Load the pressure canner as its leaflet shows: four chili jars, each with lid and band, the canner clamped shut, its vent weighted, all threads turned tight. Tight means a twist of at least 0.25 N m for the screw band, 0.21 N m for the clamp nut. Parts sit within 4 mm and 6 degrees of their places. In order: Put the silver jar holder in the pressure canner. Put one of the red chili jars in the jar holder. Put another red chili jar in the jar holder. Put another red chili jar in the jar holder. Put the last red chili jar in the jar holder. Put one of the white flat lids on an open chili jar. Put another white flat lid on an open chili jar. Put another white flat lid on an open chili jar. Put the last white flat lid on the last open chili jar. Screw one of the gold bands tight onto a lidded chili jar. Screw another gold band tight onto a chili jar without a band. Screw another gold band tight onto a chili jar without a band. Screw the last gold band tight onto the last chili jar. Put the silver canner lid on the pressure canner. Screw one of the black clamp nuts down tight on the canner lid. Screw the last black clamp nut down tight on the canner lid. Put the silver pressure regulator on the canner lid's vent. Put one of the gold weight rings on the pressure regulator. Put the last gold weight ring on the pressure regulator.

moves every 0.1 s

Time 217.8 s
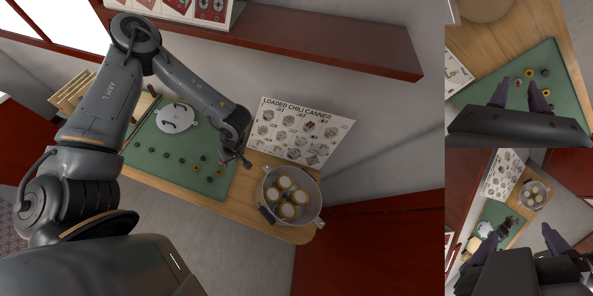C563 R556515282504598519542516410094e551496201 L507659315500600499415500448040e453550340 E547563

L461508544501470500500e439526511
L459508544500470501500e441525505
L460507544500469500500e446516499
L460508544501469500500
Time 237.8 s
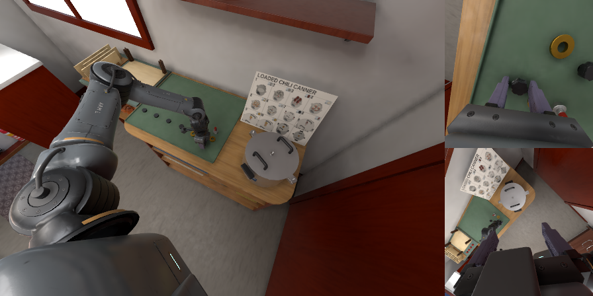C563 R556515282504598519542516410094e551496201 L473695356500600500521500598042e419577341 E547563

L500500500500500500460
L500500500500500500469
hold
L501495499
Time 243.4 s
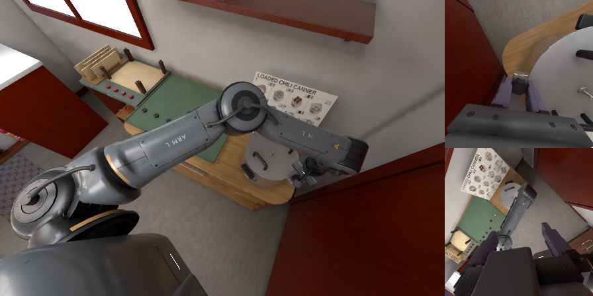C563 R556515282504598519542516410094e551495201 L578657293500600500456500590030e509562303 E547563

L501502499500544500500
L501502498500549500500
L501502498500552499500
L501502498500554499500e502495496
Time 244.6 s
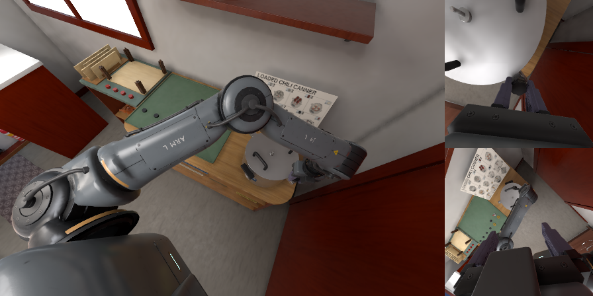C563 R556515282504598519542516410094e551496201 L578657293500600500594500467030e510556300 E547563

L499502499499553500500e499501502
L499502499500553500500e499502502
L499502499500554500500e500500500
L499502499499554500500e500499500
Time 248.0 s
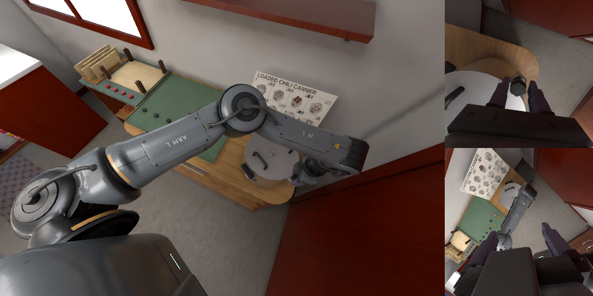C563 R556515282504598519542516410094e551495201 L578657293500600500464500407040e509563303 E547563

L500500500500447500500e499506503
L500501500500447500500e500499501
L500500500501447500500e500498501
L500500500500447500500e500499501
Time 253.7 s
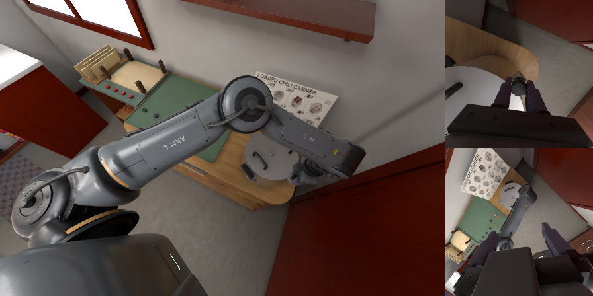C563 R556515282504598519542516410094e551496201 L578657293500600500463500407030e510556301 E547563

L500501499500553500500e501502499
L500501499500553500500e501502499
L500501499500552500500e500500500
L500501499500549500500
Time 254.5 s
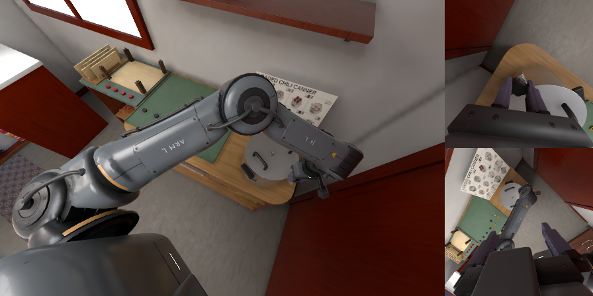C563 R556515282504598519542516410094e551495201 L578657293500600500400500505030e510552299 E547563

hold
hold
L500501499500499500510
hold
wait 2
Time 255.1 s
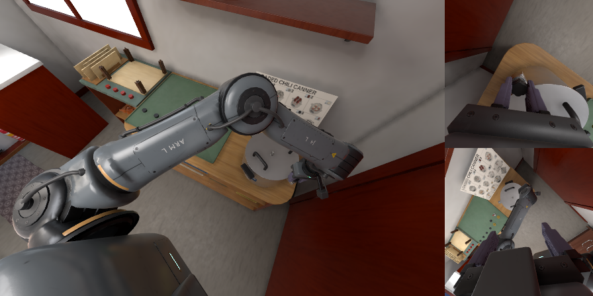C563 R556515282504598519542516410094e551495201 L578657293500600500400500508031e510552298 E547563

hold
hold
L500500501500498500500
L500499501500490500500
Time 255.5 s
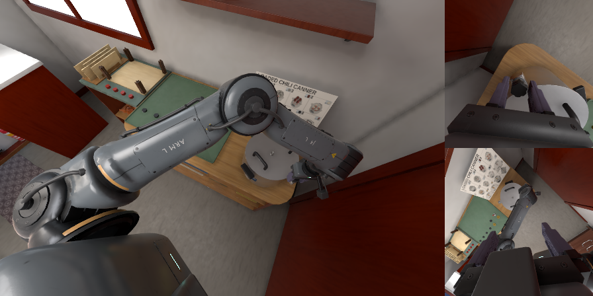C563 R556515282504598519542516410094e551495201 L578658293500600500400500507040e510552298 E547563

L501499500500480500500
L501499500500467500500
L500500500500457500500
L499500501500451500500
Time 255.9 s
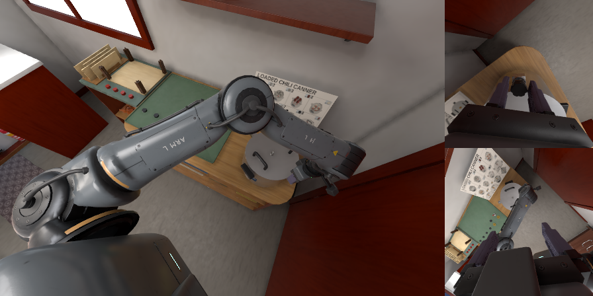C563 R556515282504598519542516410094e551495201 L578657293500600500408500460040e510556300 E547563

L500500500500448500500
L500500500500447500500
L500500500500447501500
L500500501500448501500
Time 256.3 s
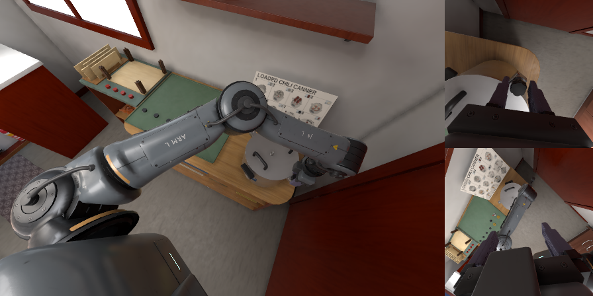C563 R556515282504598519542516410094e551495201 L578657293500600500465500406040e509562303 E547563

L500500499500448500500
L500501500500447500500e499504500
L500500500500447500500e500498500
Re500500500 L500500500501447500500e500499500
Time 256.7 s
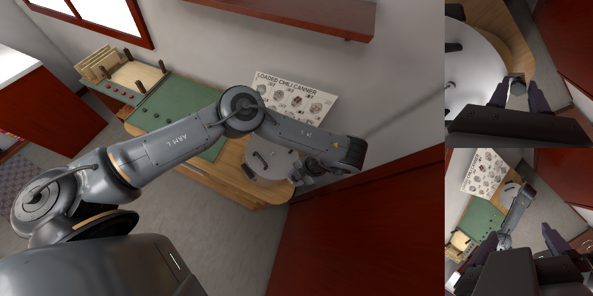C563 R556515282504598519542516410094e551495201 L578658293500600500544500410040e509565304 E547563

L500500500500447500500e499501499
L499501499500447500500e500500501
L501498501500447500500e500498500
L501500500500447500500e501499500
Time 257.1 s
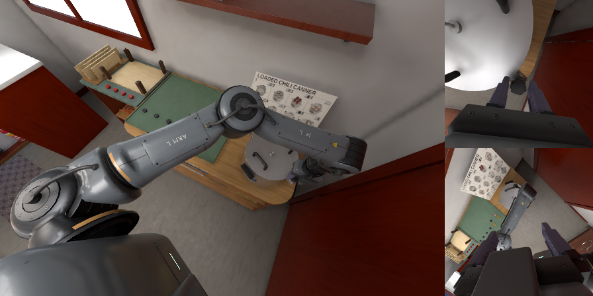C563 R556515282504598519542516410094e551496201 L578658293500600500592500461040e509565304 E547563

Re501502500 L499501499500447500500e500502500
L501499500500447500500e500501500
L499501500500448501500e501500500
L500499500500447500500e500497500
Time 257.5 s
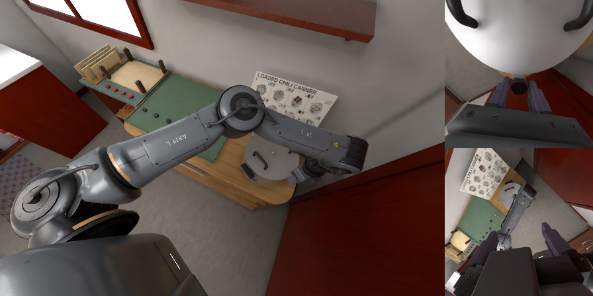C563 R556515282504598519542516410094e551496201 L578657293500600500592500540040e509565304 E547563

L500500500500447500500e500500500
L500500501500447500500e500500501
L500501500500447500500e500501500
L500500500500447500500e500500500
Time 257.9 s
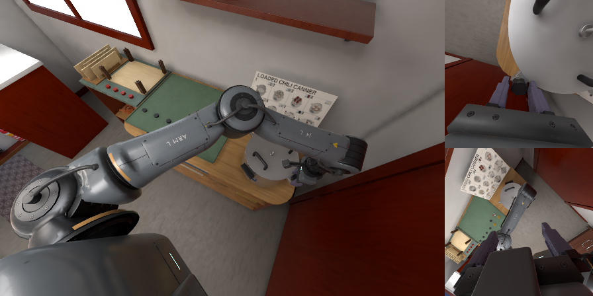C563 R556515282504598519542516410094e551496201 L578657293500600500524500597040e509565304 E547563

L500500499500448500500e500499501
L500500500500451500500
L500500500500456500500
L500500501500466500500
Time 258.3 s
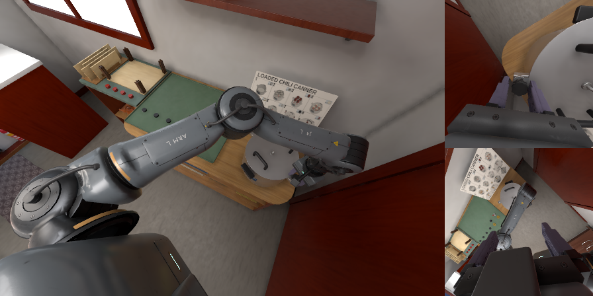C563 R556514282505598519542516410094e551496201 L578657293500600500452500588040e509566304 E547563

L500500500500478500500
L500500500500489500500
hold
hold
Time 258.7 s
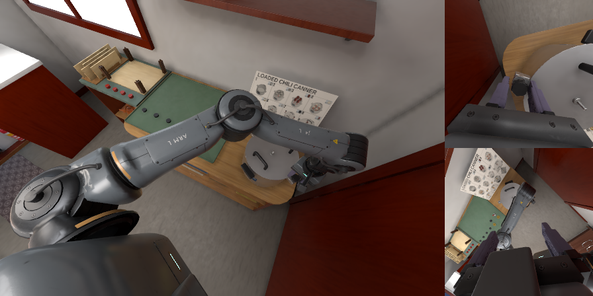C563 R556514282504598519542516410094e551496201 L578657293500600500435500576040e509568304 E547563

hold
L500500500500500500460
hold
hold
hold
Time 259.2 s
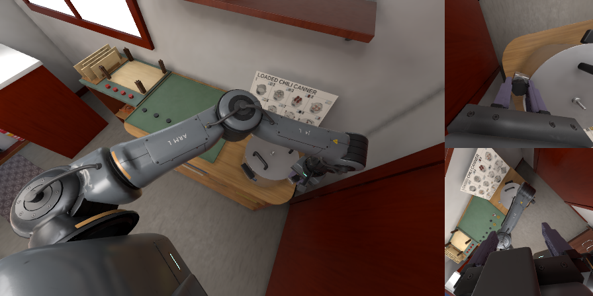C563 R556514282504598519542516410094e551496201 L578657293500600501434499576030e509568304 E547563

hold
hold
L500500499499506500500
L500501499499515500500e500494499
L500501499500527500500
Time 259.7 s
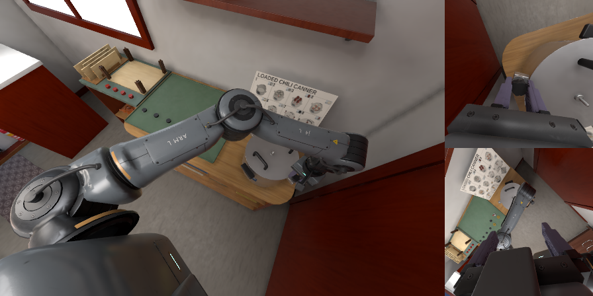C563 R556514282504598519542516410094e551496201 L578657293500600500443500582030e509567304 E547563

L500501499500539500500
L500501499499547500500
L500501499499551500500
L500501499500552500500e501486497
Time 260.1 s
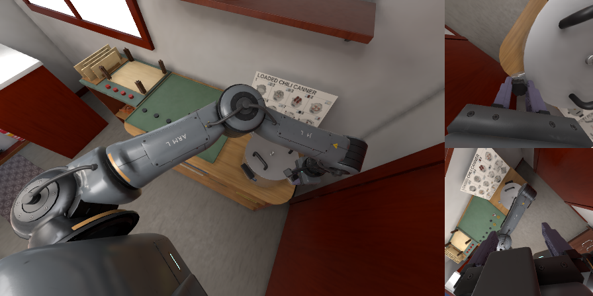C563 R556515282504598519542516410094e551496201 L578657293500600500508500600030e509563303 E547563

L500501499500553500500
L500501499500553500500
L500501499500553500500
L500501499500553500500
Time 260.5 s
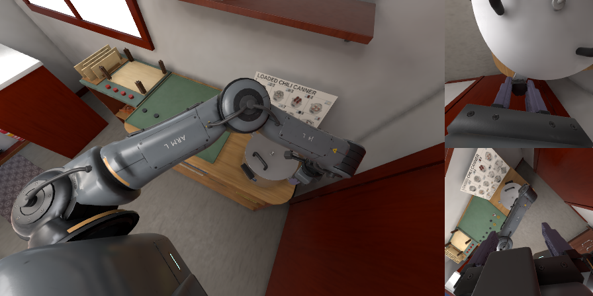C563 R556515282504598519542516410094e551496201 L578658293500600500577500563030e510557301 E547563

L500501499500553500500e501497497
L500501499500553500500e501503499
L500501499500552500500e500503501
L500501499500552500500e501501499
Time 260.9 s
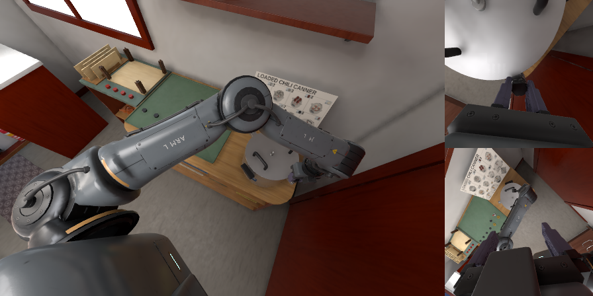C563 R556515282504598519542516410094e551495201 L578657293500600500600500497030e510556301 E547563

L500501499500553500500e501499498
L500501499500553500500e501499498
L500501499500553500500e501502499
L500501499500553500500e501502499
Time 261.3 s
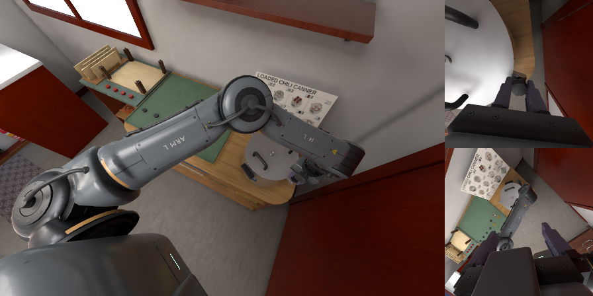C563 R556515282504598519542516410094e551496201 L578658293500600500559500419030e510556301 E547563

L500501499500553500500e501502499
L500501499500553500500e501502499
L500501499500553500500e501499498
L500501499500553500500e501499498
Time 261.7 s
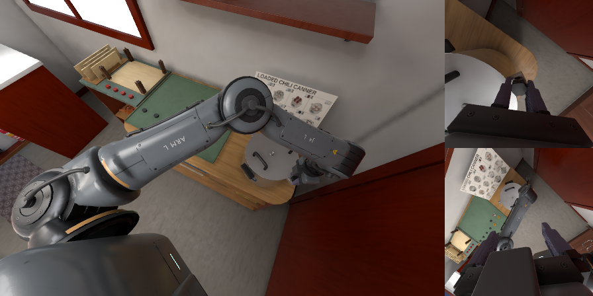C563 R556515282504598519542516410094e551496201 L578658293500600500492500400030e510556300 E547563

L500501499500553500500e501502499
L500501499500553500500e500503501
L500501499500553500500e500501500
L500501499500551500500e500500500
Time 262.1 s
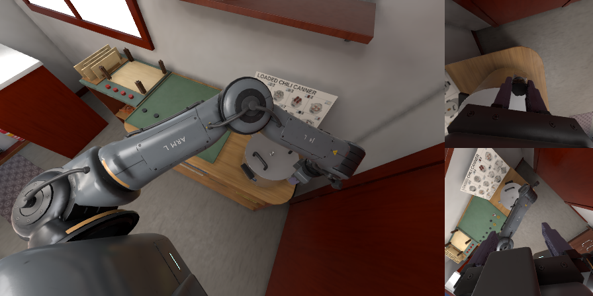C563 R556515282504598519542516410094e551496201 L578658293500600500422500437030e510556300 E547563

L500501499500547500500e500500500
L500501499500539500500
L500501499500528500500
L500501499500516500500
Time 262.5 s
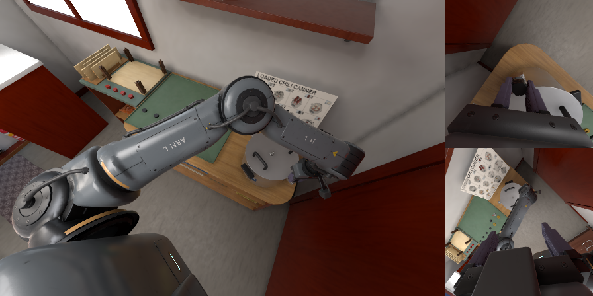C563 R556515282504598519542516410094e551496201 L578658293500600500400500502030e510555300 E547563

L500501499500507500500
hold
hold
L500501499500499500510
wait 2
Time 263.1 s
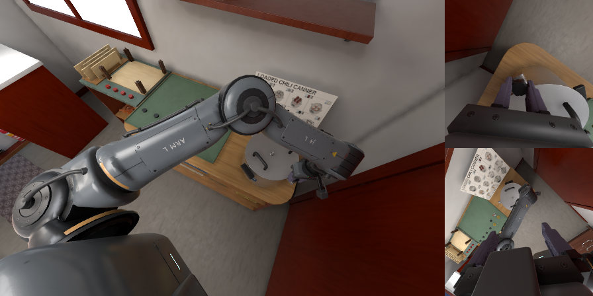C563 R556515282504598519542516410094e551496201 L578658293500600500400500508030e510554299 E547563

hold
hold
hold
L501500501500498500500
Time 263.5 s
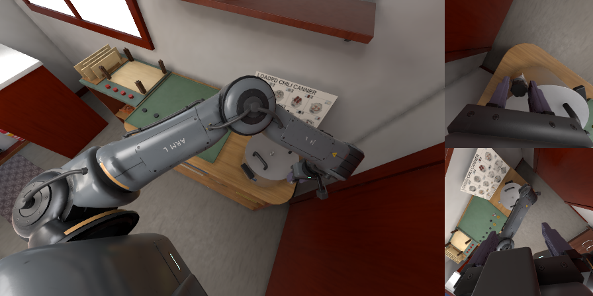C563 R556515282504598519542516410094e551495201 L578658293500600500400500507040e510554299 E547563

L500499501500491500500
L500499500500481500500
L500499500500469500500
L500500500500459500500
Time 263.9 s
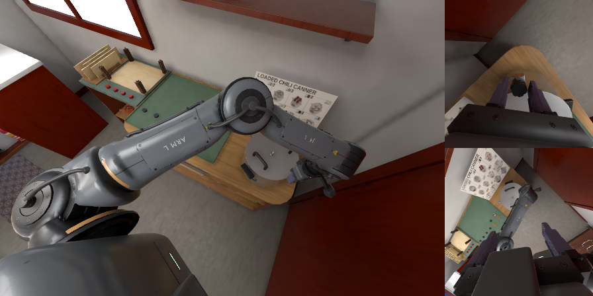C563 R556515282504598519542516410094e551495201 L578658293500600500404500471040e510556300 E547563

L500500501500454500500
L500500500500451500500
L500500500500449500500
L500500500500450500500
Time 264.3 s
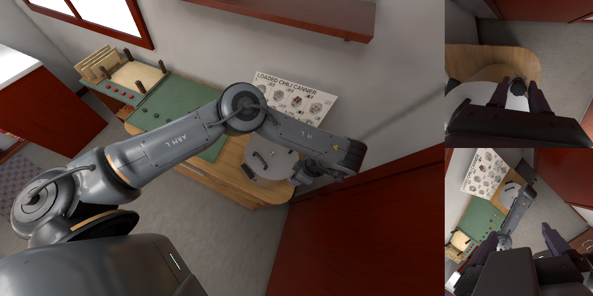C563 R556515282504598519542516410094e551495201 L578658293500600500450500413040e509562303 E547563

L500500500500450500500
L500500500500449500500e499506501
L500500500500450500500e500499500
Re500501500 L500500500500450500500e501500499
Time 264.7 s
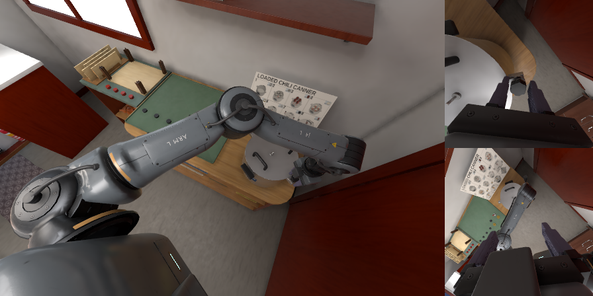C563 R556515282504598519542516410094e551495201 L578658293500600500515500401040e509566304 E547563

L500501500500449501500e502501500
L500500500500449500500e500498499
L501499500500450500500
L500500500500450500500e499502500
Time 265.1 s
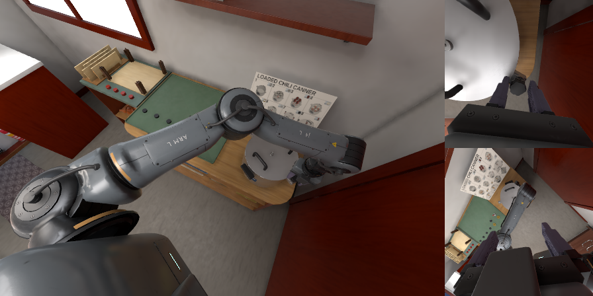C563 R556515282505598519542516410094e551495201 L578658293500600500586500448040e509566304 E547563

L499501500500449501500e501496499
L500499500500450500500
L501499500500454500500e500500499
L499501500500459500500e500498500
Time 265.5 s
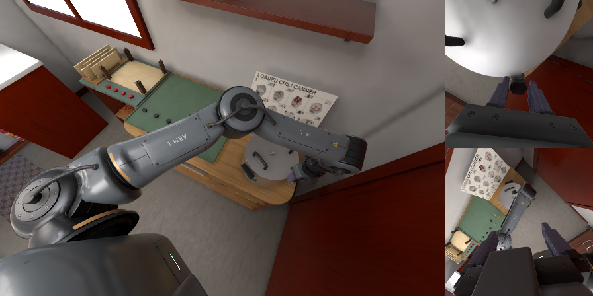C563 R556515282504598519542516410094e551496201 L578658293500600500598500519040e509565304 E547563

Re500500500 L500500500500468500500e500497499
L500501500500479500500
L499501499500490500500
L500498501500497500500
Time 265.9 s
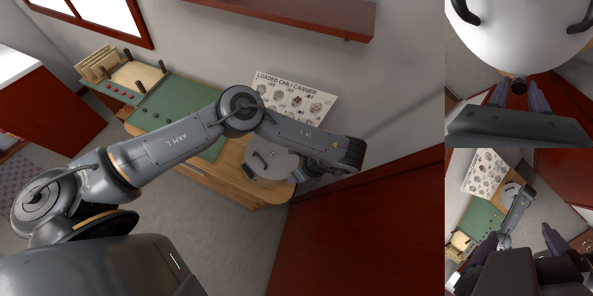C563 R556515282504598519542516410094e551496201 L578658293500600500589500545040e509565304 E547563

hold
hold
L500500499500500500460
hold
hold
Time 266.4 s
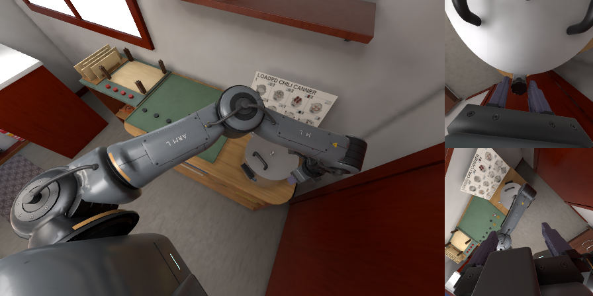C563 R556515282504598519542516410094e551495201 L578658293500600500589500545040e509565304 E547563

hold
hold
L500500500
L500501500500502500500
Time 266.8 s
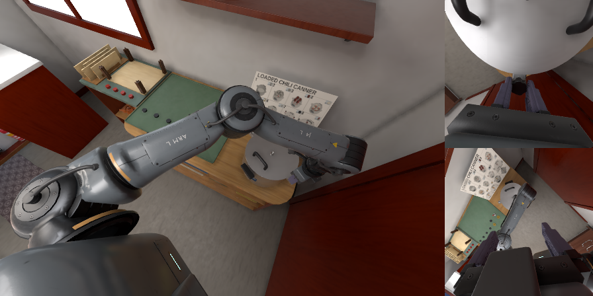C563 R556515282504598519542516410094e551495201 L578658293500600500590500544030e509565304 E547563

L500501500500510500500
L500502500500519500500
L500502500500531500500
L500502500500541500500
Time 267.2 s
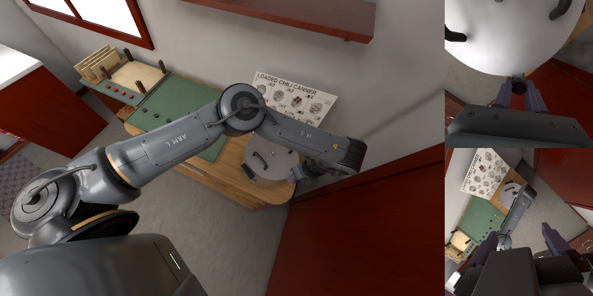C563 R556515282504598519542516410094e551496201 L578658293500600500600500509030e509563303 E547563

L500502500500547500500
L500502500500550500500e502486494
L500502500500551500500
L500502500500551500500e501492496
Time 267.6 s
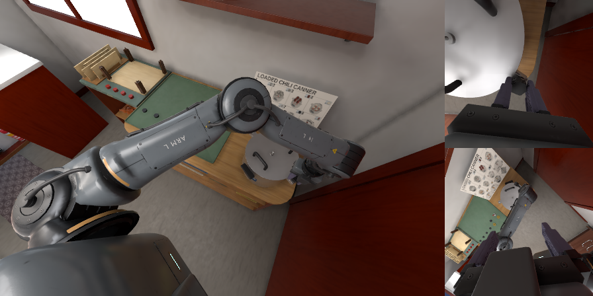C563 R556515282504598519542516410094e551495201 L578658293500600500579500439030e510557301 E547563

L501502500500551500500e501497497
L501502500500551500500e501499498
L501502500500552500500e501499498
L501502500500552500500e500501500
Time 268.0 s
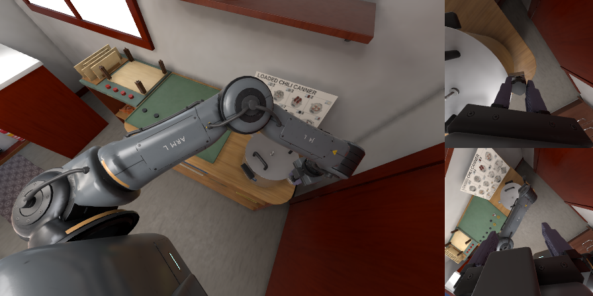C563 R556515282504598519542516410094e551495201 L578658293500600500513500401030e510556300 E547563

L501502500500551499500e501502499
L501502499500551499500e500503501
L501502499500551499500e501501499
L501502499500551500500e500501500
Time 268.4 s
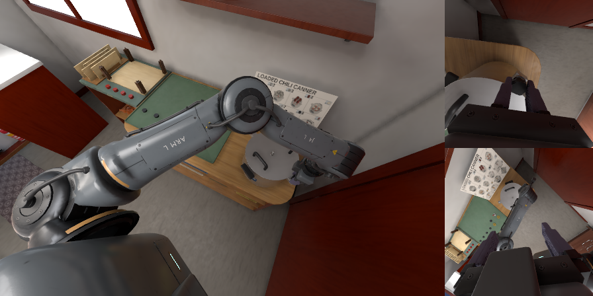C563 R556515282504598519542516410094e551496201 L578658293500600500441500419030e510556301 E547563

L501502499500552500500e501502499
L501502498500552500500e500501500
L500502499500549500500
L500502499500544500500
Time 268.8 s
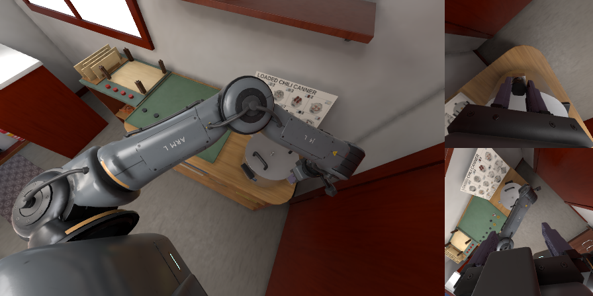C563 R556515282505598519542516410094e551495201 L578658293500600500402500479031e510555300 E547563

L500501500500533500500
L500501500500523500500e500498499
L500501500500513500500
hold
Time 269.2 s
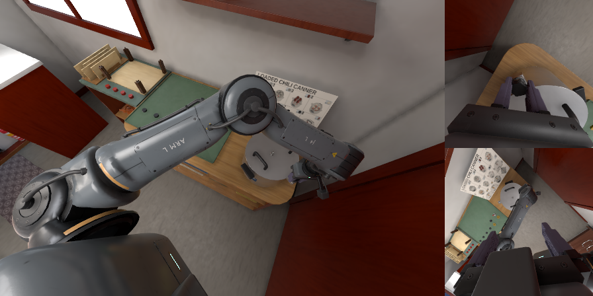C563 R556514282504598519542516410094e551496201 L578658293500600500400500506030e510554299 E547563

L500501500500502500500
hold
L500501500500501500520
hold
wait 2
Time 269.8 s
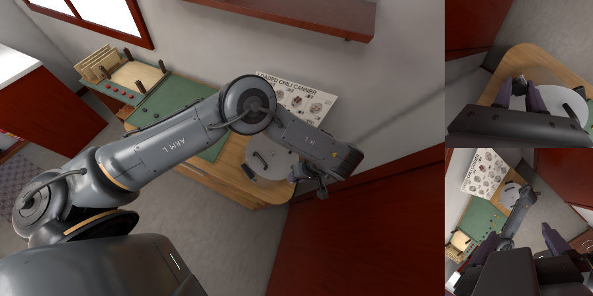C563 R556514282504598519542516410094e551495201 L578658293500600500400500507030e510554299 E547563

hold
hold
hold
hold
L500498500
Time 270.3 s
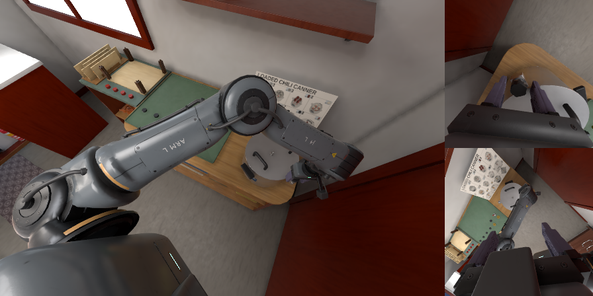C563 R556514282504598519542516410094e551495201 L578658293500600500400500507050e510554299 E547563

L500490501
L498481503500498500500
L490472509500492500500
L481467516500486500500
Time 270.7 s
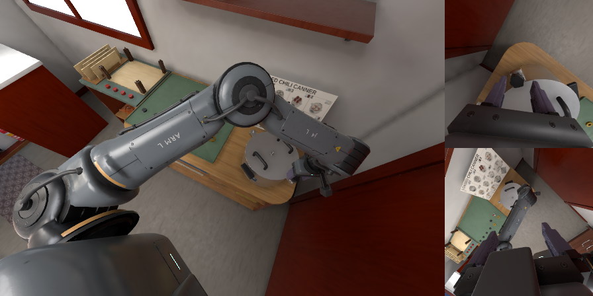C563 R556514282504598519542516410094e551495201 L576650295500600500400500502050e507548302 E547563

L470473526500478500500
L460483533499471500500
L455490537499467500500
L455494538500466501500
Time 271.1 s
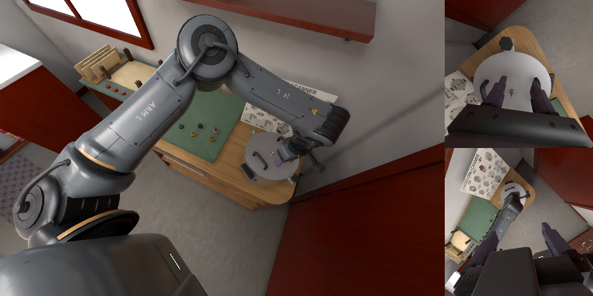C563 R556514282504598519542516410094e551495201 L560641308501600500408501461050e491542318 E547563

L455498537500467501500
L455502538500467500500
L456506538500467500500
L456510537500467501500
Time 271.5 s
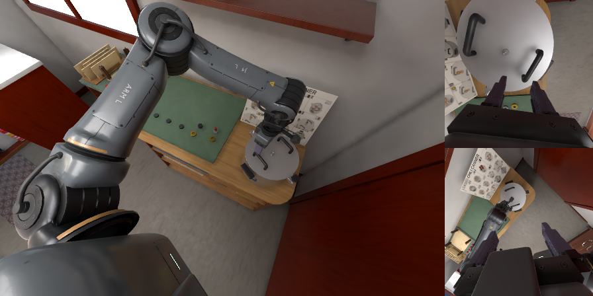C563 R556514282504598519542516410094e551495201 L540642325501600500439501421050e471544332 E547563

L457515536500467501500e460510519
L457518536500468500500e460511516
L458521535500469500500
L458523535500469500500
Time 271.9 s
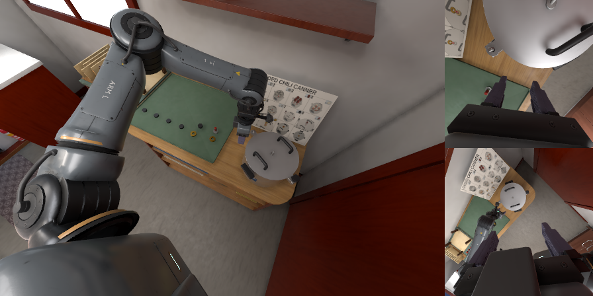C563 R556514282504598519542516410094e551495201 L521649341500600500484500401050e453549340 E547563

L459524535500469500500
L459525534500470500500
L459525534500470500500
L459525534500470500500
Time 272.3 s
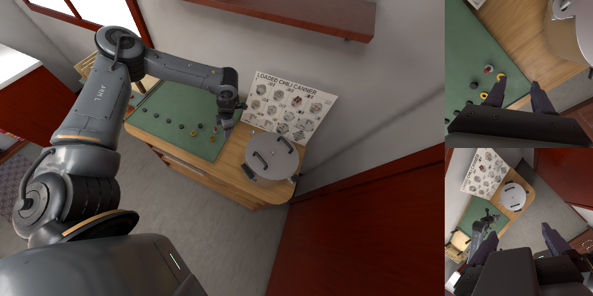C563 R556514282504598519542516410094e551495201 L502660356500600500531500405050e438558343 E547563

L460525535500470500500
L460525534500470500500
L459525534500470501500
L460525534501470501500
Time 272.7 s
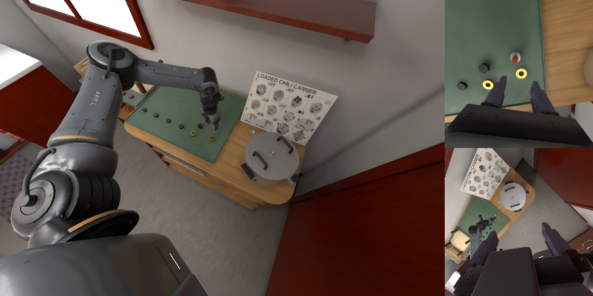C563 R556514282504598519542516410094e551495201 L484672372500600499571500430050e427565343 E547563

L462524533501471500500
L464521530500474500500
L472516523500480500500
L481512516501486500500
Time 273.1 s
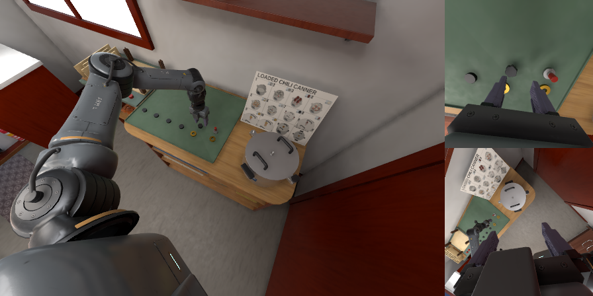C563 R556514282504598519542516410094e551495201 L469681384500600499593500462050e423572342 E547563

L489507510501491500500
L494503506501495500500
hold
L500501500500500500500
